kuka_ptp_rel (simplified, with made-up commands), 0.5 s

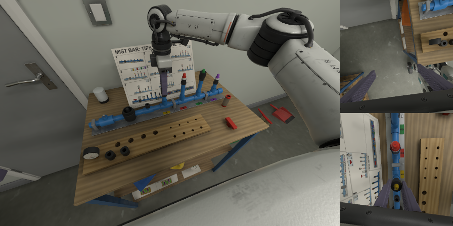R joints 102 21 -97 67 -79 92 -37, 563 -133 137, 0 0 -100, -99 12 0, 30. L joints 119 85 -95 122 106 -109 39, 320 385 189, 0 0 -100, 0 -100 0, 128. Torso joints 359. Base. Head -18 49. Camera 144 -24 465, 63 -21 -75, -31 -95 0

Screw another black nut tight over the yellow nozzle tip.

R: PTP_REL {A1 1.87, A2 -0.10, A3 -3.52, A4 0.20, A5 2.74, A6 -2.07, A7 56.51}
R: GRIP(0.8)
L: PTP_REL {A1 -0.06, A2 0.04, A3 -0.05, A4 0.05, A5 -0.07, A6 0.09, A7 -0.02}
